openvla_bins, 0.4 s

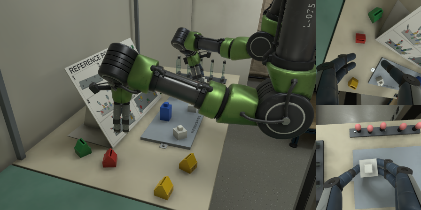R 207 -111 1254, 38 88 29, -31 41 -86, 30, tips 0 -23 145, 12 24 146, -12 24 146. L -101 42 774, -7 77 63, -2 -63 77, 58, tips 0 38 145, 12 -37 146, -12 -37 147. Base. Camera 550, 0 -88 -47

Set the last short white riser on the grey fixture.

128 130 129 128 130 129 31 128 128 128 128 128 128 128 128 128 128 128 128 128 128 128 118 128 128 128 128 128 128 128 128 128 128 128 128
